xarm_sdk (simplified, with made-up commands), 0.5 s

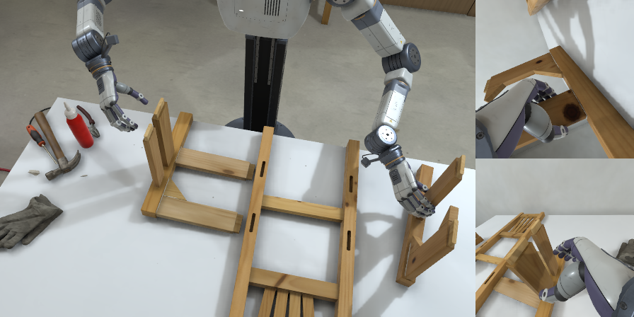R 501 -277 1050, -1 71 -70, 100 1 0, 77, tips 15 0 124, 21 93 126, 4 93 126, -13 93 122, -27 94 107. L 520 576 898, 16 92 -35, -98 17 1, 59, tips 15 -10 124, 21 -84 125, 4 -84 125, -13 -85 121, -28 -84 109. Base. Camera 1133 150 1887, -54 -12 -83, -22 98 0
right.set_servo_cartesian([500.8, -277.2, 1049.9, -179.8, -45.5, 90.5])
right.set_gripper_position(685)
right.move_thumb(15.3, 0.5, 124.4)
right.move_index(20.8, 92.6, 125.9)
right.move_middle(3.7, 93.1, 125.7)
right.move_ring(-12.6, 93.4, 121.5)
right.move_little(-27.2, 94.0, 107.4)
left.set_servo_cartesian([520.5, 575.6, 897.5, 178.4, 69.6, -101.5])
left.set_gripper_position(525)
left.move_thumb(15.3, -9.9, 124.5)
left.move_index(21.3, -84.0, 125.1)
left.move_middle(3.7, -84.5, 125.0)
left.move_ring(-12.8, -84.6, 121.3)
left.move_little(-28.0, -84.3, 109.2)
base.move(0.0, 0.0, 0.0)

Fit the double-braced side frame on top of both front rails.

right.set_servo_cartesian([501.0, -277.4, 1050.3, -179.8, -45.5, 90.5])
right.set_gripper_position(687)
right.move_thumb(15.1, -0.2, 124.6)
right.move_index(20.8, 92.7, 125.8)
right.move_middle(3.6, 92.9, 125.7)
right.move_ring(-12.6, 93.6, 121.4)
right.move_little(-27.2, 94.2, 107.1)
left.set_servo_cartesian([520.3, 566.1, 932.3, 177.7, 66.4, -102.5])
left.set_gripper_position(393)
left.move_thumb(20.2, -63.8, 105.2)
left.move_index(20.4, -53.3, 119.1)
left.move_middle(4.0, -68.0, 121.9)
left.move_ring(-12.4, -77.5, 120.6)
left.move_little(-27.5, -80.3, 109.8)
base.move(0.0, 0.2, 0.0)
